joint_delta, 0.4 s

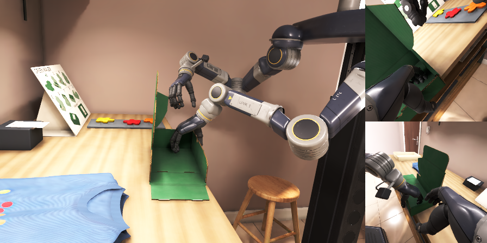R joints 75 58 -66 91 97 -83 -15, 451 -271 163, -19 44 -88, 85 51 7, 65, tips 15 7 124, 21 87 125, 4 87 125, -12 87 121, -28 89 109. L joints -9 48 -60 73 23 -70 43, 476 -160 20, -10 -7 -99, -89 45 5, 63, tips 15 -7 125, 21 -86 125, 4 -83 125, -13 -87 122, -28 -89 109. Torso joints 555. Base. Camera 797 677 331, -32 -92 -23, -95 31 7

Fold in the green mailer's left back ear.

R498501501498502499502508t500496500i500504500m500504500r500504500l500504499 L533481495536494504486494t500496500i500506500m500501501r501505500l500503500 B500500500
